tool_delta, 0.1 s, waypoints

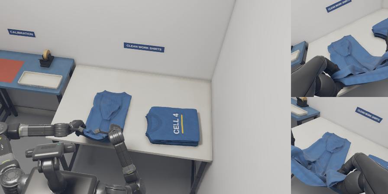R -157 1449 930, -27 96 8, 13 -4 99, 0, tips 15 36 126, 21 51 126, 6 51 127, -13 48 122, -27 49 109. L -316 1449 949, 28 96 0, -13 4 -99, 0, tips 14 -44 122, 24 -55 126, 4 -54 125, -13 -49 122, -28 -51 109. Base. Camera 2444, 3 76 65, 100 -4 0

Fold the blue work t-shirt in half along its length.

R502500504512500503499t504536483i498480491m500489494r500500500l500501500 L498502503489500497500t504476487i496516493m501507496r500499500l500500500 B500500500
